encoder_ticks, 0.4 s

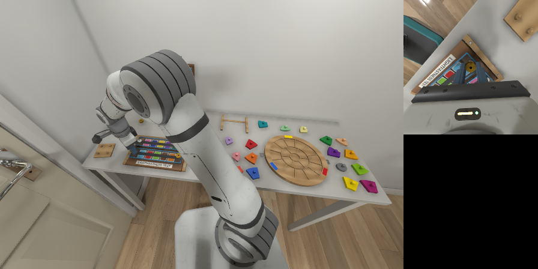R joints -45 32 98 0 50 98, 451 392 871, 1 0 -100, 80 60 1, 23. Torso joints 415. Base. Camera 1 138 1444, 65 -10 -75, -15 -99 0
1534,2413,3163,2045,2613,3168,23,415,0,0,2048

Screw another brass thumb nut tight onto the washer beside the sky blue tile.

1534,2411,3166,2046,2608,3764,14,415,0,0,2048
